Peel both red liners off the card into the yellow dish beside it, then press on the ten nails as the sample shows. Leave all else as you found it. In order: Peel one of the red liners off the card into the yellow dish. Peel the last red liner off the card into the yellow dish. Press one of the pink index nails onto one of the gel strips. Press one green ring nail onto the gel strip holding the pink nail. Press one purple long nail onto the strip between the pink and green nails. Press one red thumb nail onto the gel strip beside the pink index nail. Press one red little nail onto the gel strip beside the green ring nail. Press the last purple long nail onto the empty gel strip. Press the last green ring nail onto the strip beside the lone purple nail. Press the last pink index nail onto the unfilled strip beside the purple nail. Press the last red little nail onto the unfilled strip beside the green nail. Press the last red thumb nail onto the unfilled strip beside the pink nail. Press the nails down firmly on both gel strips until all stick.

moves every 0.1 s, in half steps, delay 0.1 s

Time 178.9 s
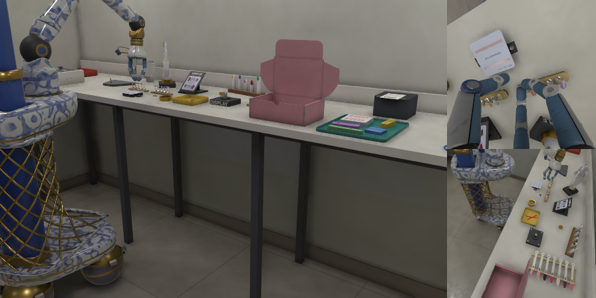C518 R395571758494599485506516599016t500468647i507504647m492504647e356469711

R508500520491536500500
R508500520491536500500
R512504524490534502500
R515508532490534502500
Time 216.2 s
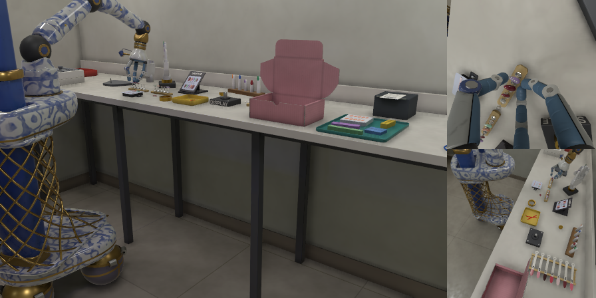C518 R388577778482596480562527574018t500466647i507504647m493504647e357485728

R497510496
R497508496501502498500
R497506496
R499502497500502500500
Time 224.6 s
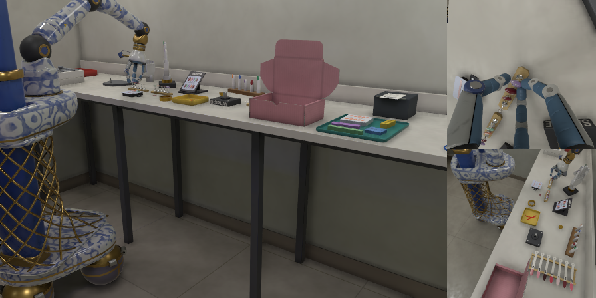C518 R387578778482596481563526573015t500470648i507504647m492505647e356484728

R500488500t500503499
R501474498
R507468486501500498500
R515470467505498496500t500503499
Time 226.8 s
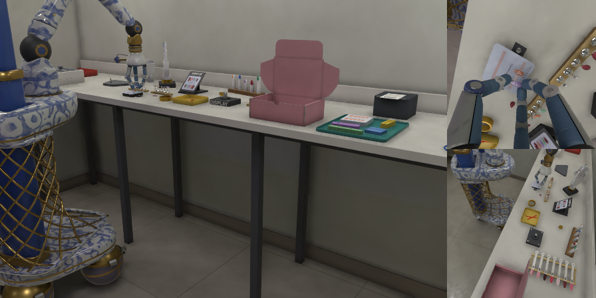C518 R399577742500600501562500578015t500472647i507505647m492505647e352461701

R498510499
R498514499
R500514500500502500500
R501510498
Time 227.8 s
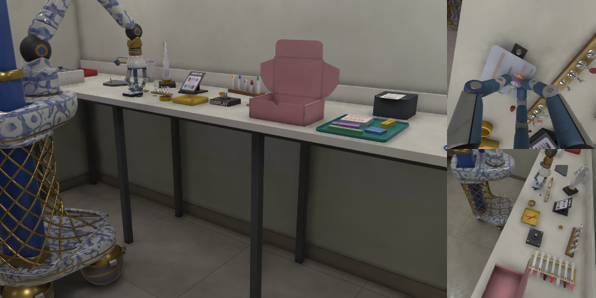C518 R399580741500600501563500578015t500472647i507505647m492505647e353462703

hold
Rt500498500
Rt500497501
Rt500497501
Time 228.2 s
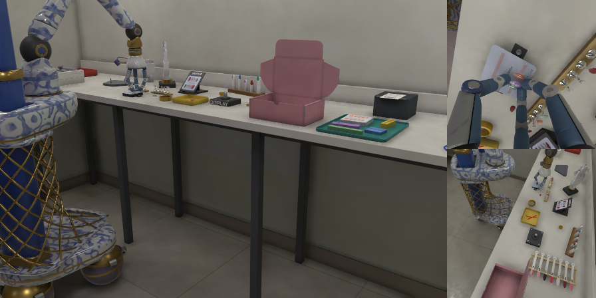C518 R399580741500600501563500578016t500469646i507504647m492505647e353462703

Rt500497501
Rt500498500
hold
Rt500499500
Rt500498500
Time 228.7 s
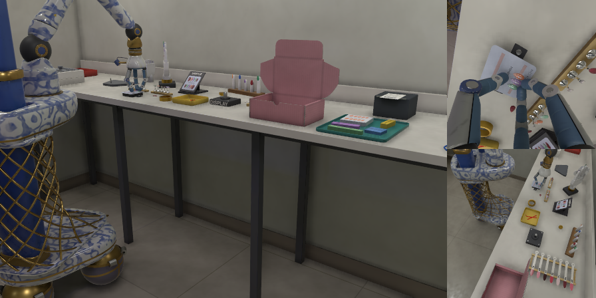C518 R399580741500600501563500578019t500465647i507504647m493504647e353462703

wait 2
R500496500
R501492498
R501490498
R500492500
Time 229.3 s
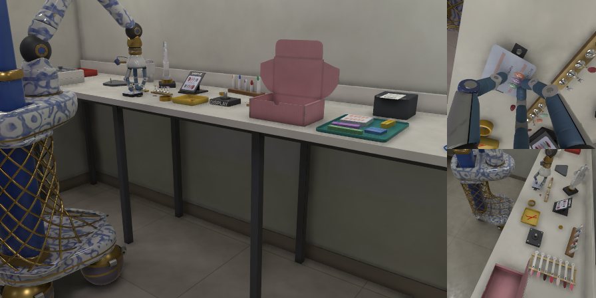C518 R399579741500600501563500578019t500464647i507504647m492504647e353461702

hold
hold
hold
R503496504505500496500
R507490508509500491500
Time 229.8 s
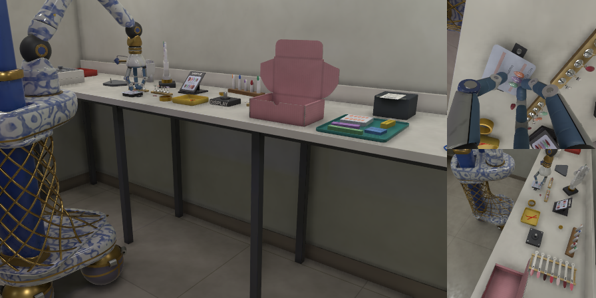C518 R399578742501600502563498578019t500464647i507504647m492504647e352461702

R510490512518498487500
R512494515523498483500
R511500513519498485500
R509504509512498490500
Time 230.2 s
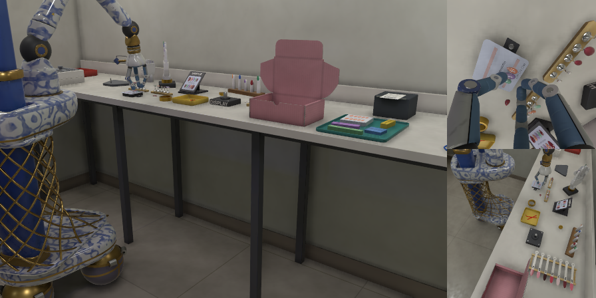C518 R401577745510599514561483577019t500464647i507504647m492504647e350458698

R504506505
R501506503
hold
R500506500t500500499
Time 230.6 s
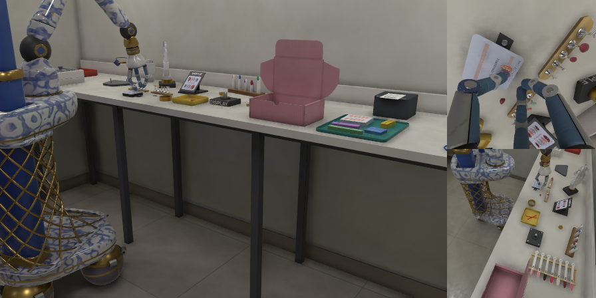C518 R402578745512598517560479577019t500464647i507504647m492504647e351458698

Rt500501499
R500506500
hold
Rt500501501
Rt500500502
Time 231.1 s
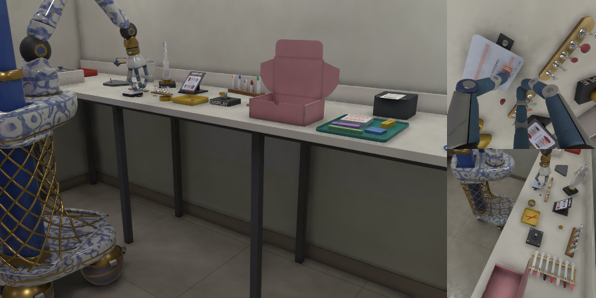C518 R402578745512598517560479577018t500466646i507504647m492504647e351458698

hold
Rt500500503
R501506503t500499502
R501504503t500498501
R501496503t500497500
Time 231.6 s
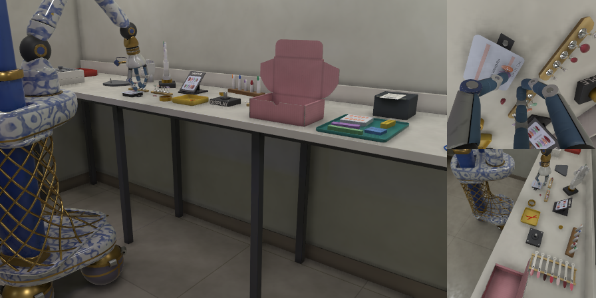C518 R402578745512598516560480577018t500466648i507504647m492504647e351458698

R499484506t500496499
R492476516496498503500t500498498
R482476531490496506500t500500499
R472482553481492510500t500501500
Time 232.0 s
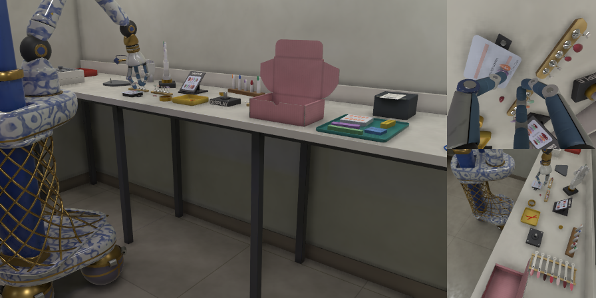C518 R401574748511598515560482578020t500463646i507504647m492504647e349458699

R465488567476488517500
R463490575472488519500t500501500
R465492576473488517500
R473498569474488516500
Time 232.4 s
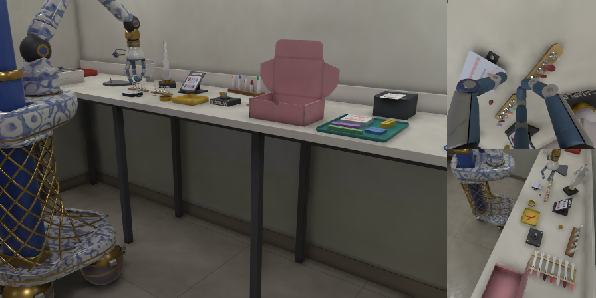C518 R393571761499600497554503584019t500464647i507504647m492504647e350466712

R485506560479488514500
R499514549483490511500
R508518540485492510500
R512516529489496508500
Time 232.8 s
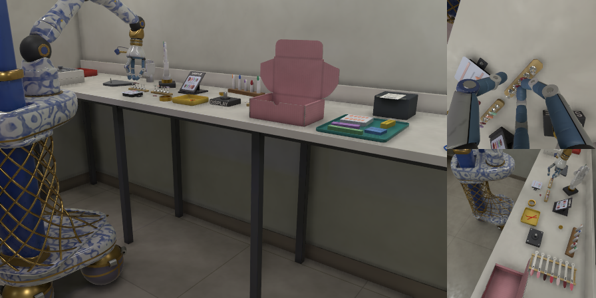C518 R390573773490598481546521586019t500464646i507504647m492504647e355479724

R510510516494498503500
R505504507
R503502504
R501500503500500500500
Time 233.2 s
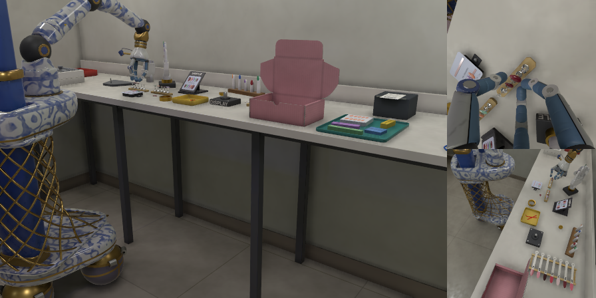C518 R392575776488597477544526586019t500464646i507504647m492504647e357484727

hold
hold
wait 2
R499504497
R498510495
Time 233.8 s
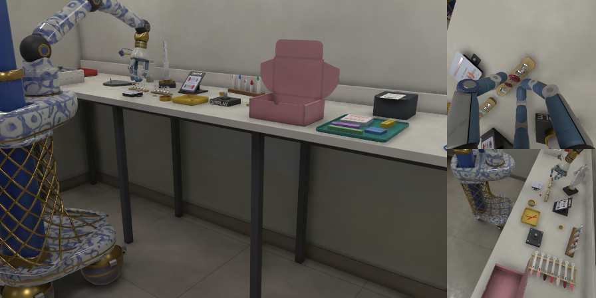C518 R392575776488597477544526586019t500464646i507504647m492504647e357484728

R498512495
R497512496
R497512496
R497510496
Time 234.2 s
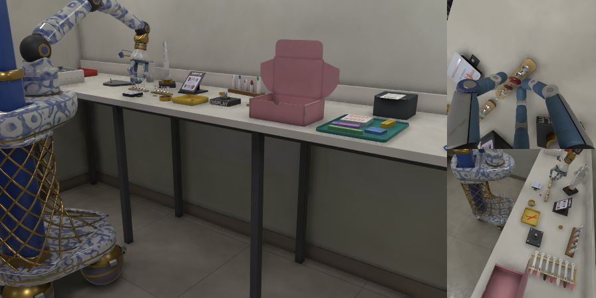C518 R391578775488597477544526586019t500464646i507504647m492504647e357485728

hold
R499502497
hold
R500500500
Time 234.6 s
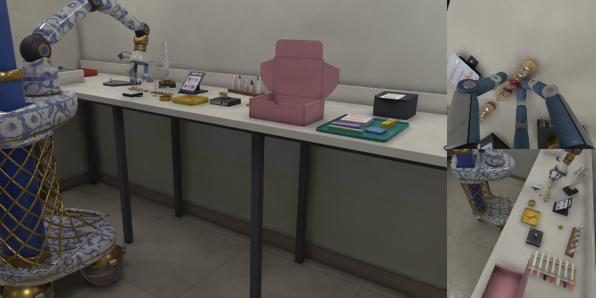C518 R391579775488597477544526586019t500464646i507504647m492504647e357484728

hold
hold
Rt500501501
hold
Rt500502500
Rt500503500
hold
Rt500502500
Rt500503500
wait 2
Rt500503500
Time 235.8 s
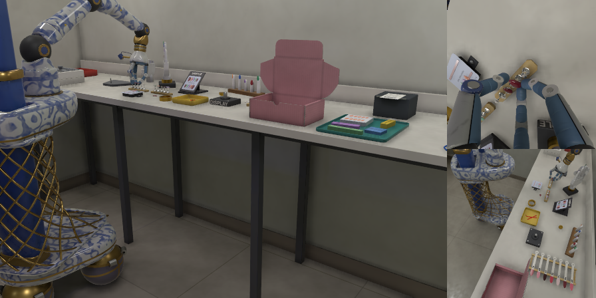C518 R391579775488597477544526586016t500468647i507504647m492504647e357484728

hold
hold
Rt500501500
Rt500500499
Rt500499500
hold
Rt500501500
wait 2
Rt500502500
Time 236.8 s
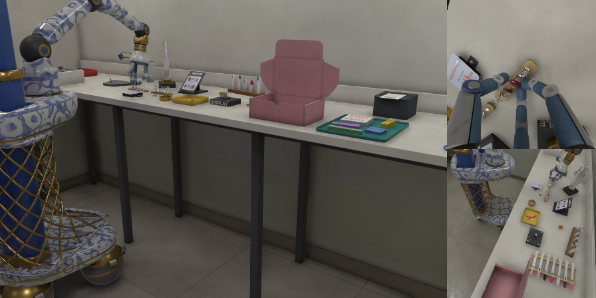C518 R391579775488597477544526586017t500468648i507504647m492504647e357484728

R501498498
hold
hold
R500498500t500500499
R500496500t500499500
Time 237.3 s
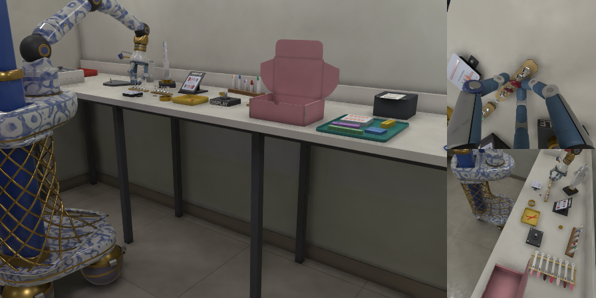C518 R391579775488597477544526586016t500468648i507504647m492504647e357484727

hold
R500496500t500500499
Rt500501500
hold
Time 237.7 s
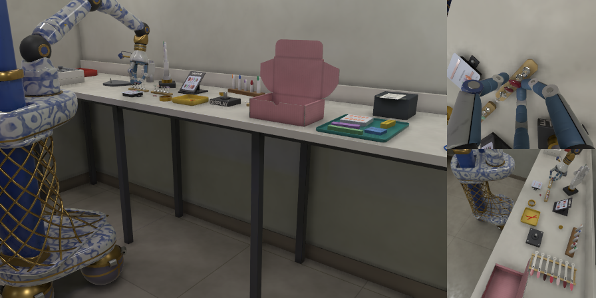C518 R391578775488597477544526586017t500467647i507504647m492504647e357484727

Rt500503500
hold
hold
R500488500t500501500
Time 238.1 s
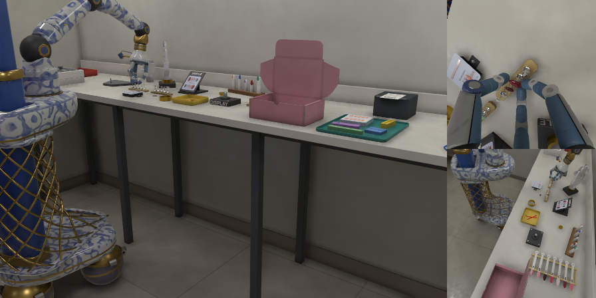C518 R391578775488597477544526586016t500469648i507504647m492504647e357484727

R499476497
R502468488503500499500t500499500
R507468474505504496500
R515480449510510494500t500499500
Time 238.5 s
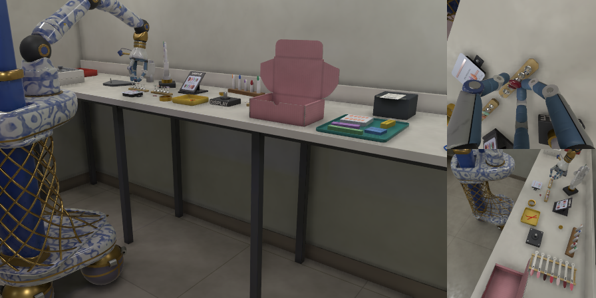C518 R391573773488597478544525586017t500468648i507504647m492504647e356479724

R521496430516514490500
R523504417520516488500t500501500e493434427
R519506417520516488500
R509510428516514490500
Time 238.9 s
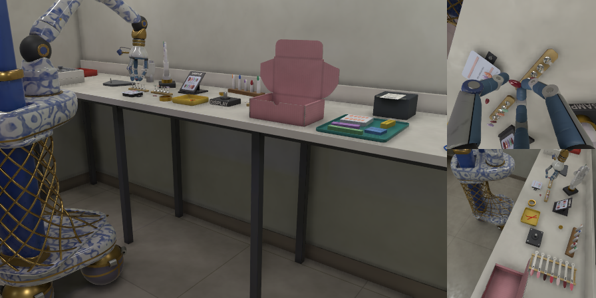C518 R396572759494599491555511583017t500467648i507504647m492504647e354466710

R497514444511510492500
R489518460507506495500
R484516471505504498500
R487512482503504499500
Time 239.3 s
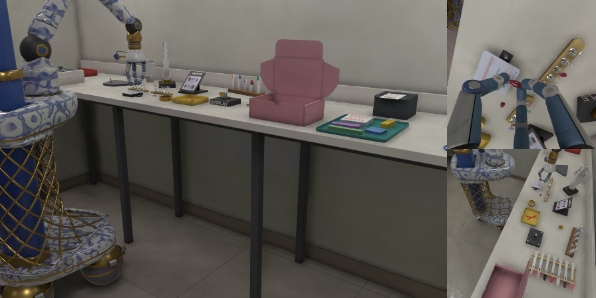C518 R395576747499600500561501579017t500468648i507504647m492504647e351461703

R491508491501502498500
R496504495t500500499
R497502496
hold
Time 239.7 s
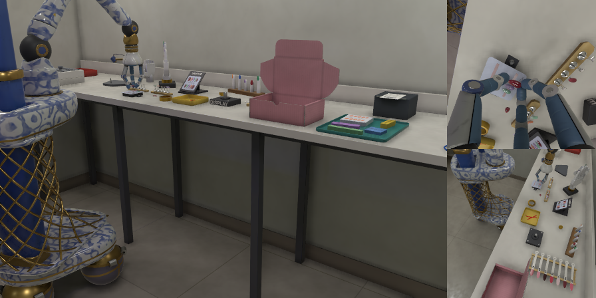C518 R394577746500600500561500579017t500467648i507504647m492504647e350460702

Rt500502500
Rt500503500
hold
hold
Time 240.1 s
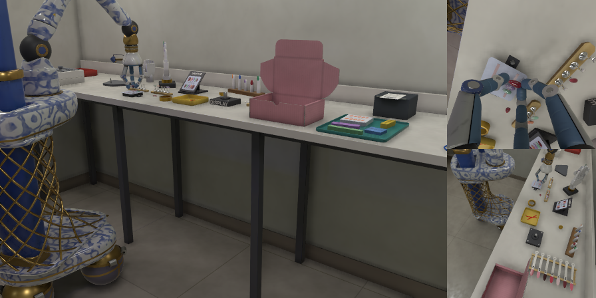C518 R394577746500600500561500579016t500469647i507504647m492504647e350460702

hold
R500504500
R500510500
R500514500t500501500
R498514499i500499500
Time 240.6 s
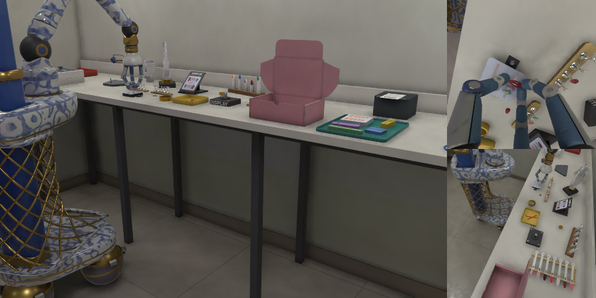C518 R394579746500600500561500579016t500469647i507504647m492505647e351461703

R498510499
R500506500
hold
Rt500500499
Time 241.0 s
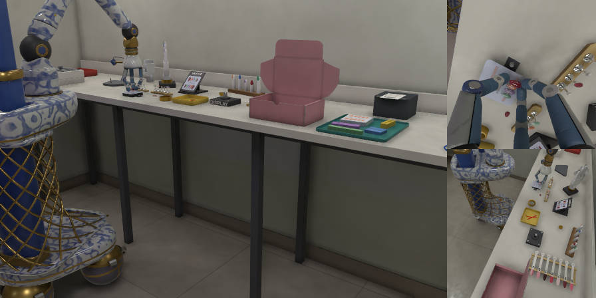C518 R393580746500600500561500579016t500468648i508504647m493505647e352461704

hold
hold
Rt500498500i500501500
hold
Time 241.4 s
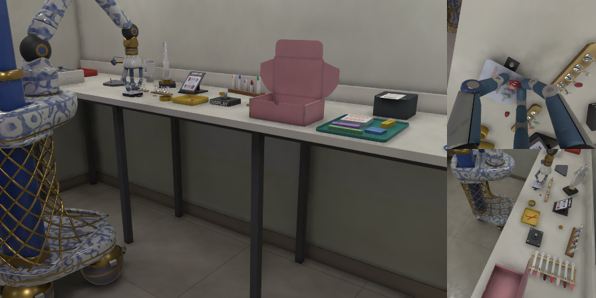C518 R393580746500600500561500579017t500468647i508504647m493504647e352461704

Rt500497500
hold
hold
hold
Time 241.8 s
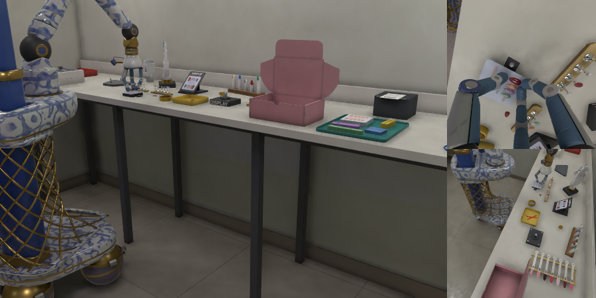C518 R394580746500600500561500579019t500464647i508504647m493504647e352461704

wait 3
R500496500
R500492500
R500490500
hold
hold
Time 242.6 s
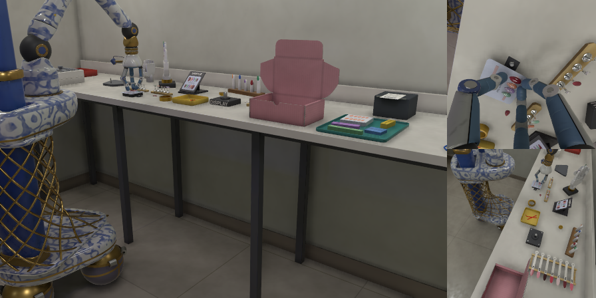C518 R393579746500600500561500579019t500464647i508504647m493504647e351461703

R500498500
hold
hold
R503496504506502497500
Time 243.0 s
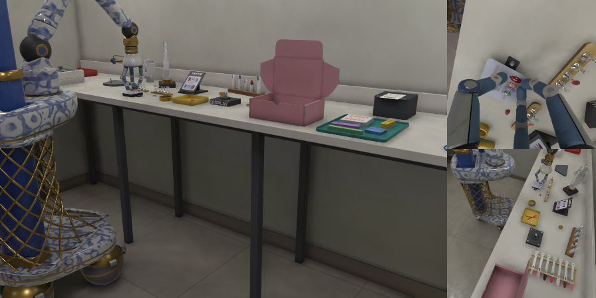C518 R393579746500600500561500579019t500464647i508504647m493504647e351461703

R505490507511502492500
R511490510518500487500
R513492514523500483500
R510500512519500485500
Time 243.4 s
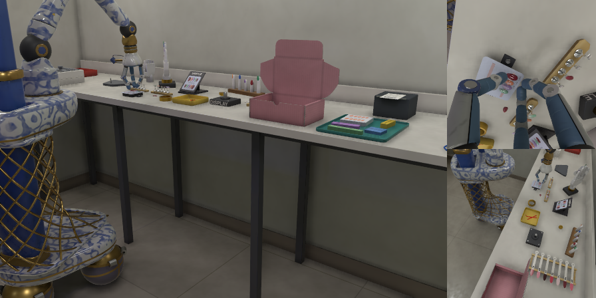C518 R395577748507599510562488578019t500464647i508504647m493504647e349458699

R505504507512500490500
R503506504
R502504501
R502506501
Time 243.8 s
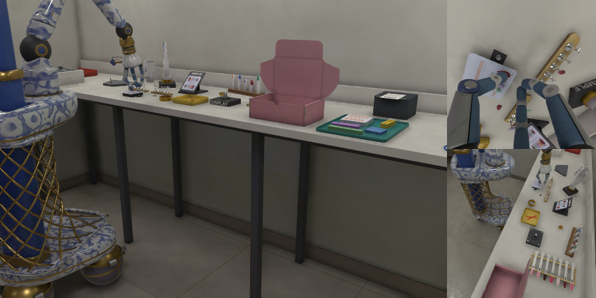C518 R397577749512598517561479577019t500464647i508504647m493504647e349458699

Rt500500499
R502506501
hold
hold
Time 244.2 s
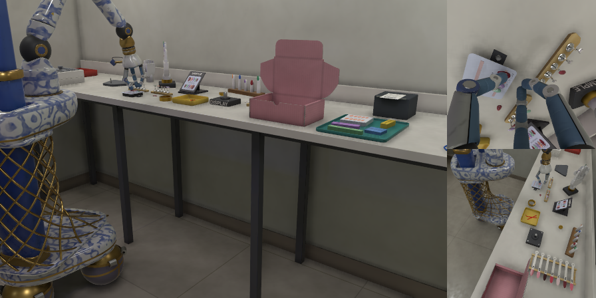C518 R397578749512598517561479577019t500465645i508504647m493504647e349458699

Rt500501501
Rt500501502
hold
Rt500501502
R501506503
R501504503t500500501
R501496503t500499500
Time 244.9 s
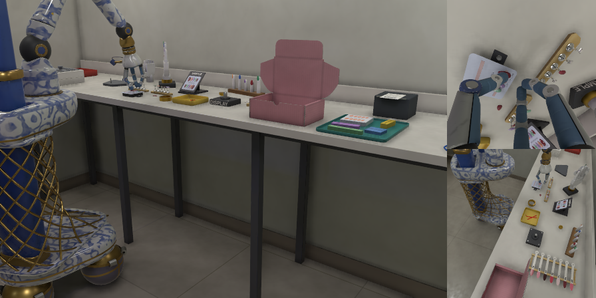C518 R396577749512598517561480577018t500466647i508504647m493504647e349458699

R502484505t500498499
R499476515495496502500
R496476525488494505500
R494484537483490511500
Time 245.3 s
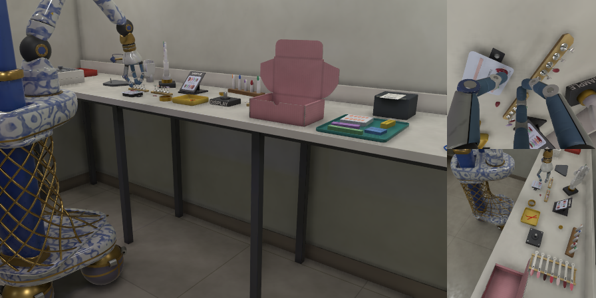C518 R396574752510599513559483579020t500464647i508504647m493504647e347458700

R493488544476488515500
R491490547473486517500
R492494550473486517500t500501500
R496500550474488516500
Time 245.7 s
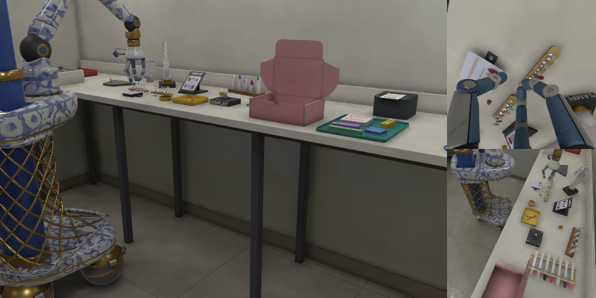C518 R394572761498600495552505585020t500464646i508504647m493504647e352465710

R500504547476488515500
R505512541480490512500
R511516535484492510500
R508514527490494506500
